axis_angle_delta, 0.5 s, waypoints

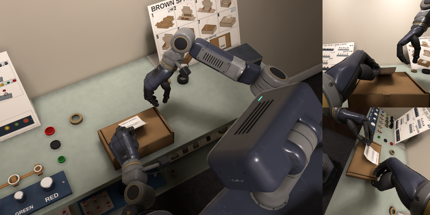R 550 -64 934, -12 -10 -99, 27 95 -13, 14, tips 15 32 124, 21 61 125, 4 61 126, -13 63 122, -27 64 109. L 494 77 921, 71 -49 -51, -68 -29 -67, 0, tips 14 -42 124, 21 -50 126, 2 -53 125, -13 -47 121, -28 -49 109. Base. Camera -99 283 1758, 57 -31 -76, -50 -87 -2

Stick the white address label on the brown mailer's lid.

right position: 0.0 0.0 0.0; gripper: 1.4; thumb: 0.0 -0.1 0.0; index: 0.1 0.0 0.0; little: 0.0 0.0 0.0
left position: -0.9 0.0 -2.6; rotation: 0.22 0.81 -0.55 0.2; thumb: 0.6 -3.3 -1.8; index: -0.2 2.5 -1.3; middle: 0.2 1.1 -0.6; ring: 0.0 0.0 0.0; little: 0.0 0.0 0.0
base: 0.0 0.0 0.0
